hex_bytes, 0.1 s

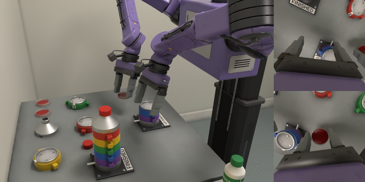R -53 437 901, -20 95 -25, -79 0 62, 54. L 32 416 752, -28 94 -17, -51 0 86, 91. Base. Camera 1331, 0 43 90, 100 0 0

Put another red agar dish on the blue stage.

82F6E87CD82E8027677288637848157B68058CD105800800800
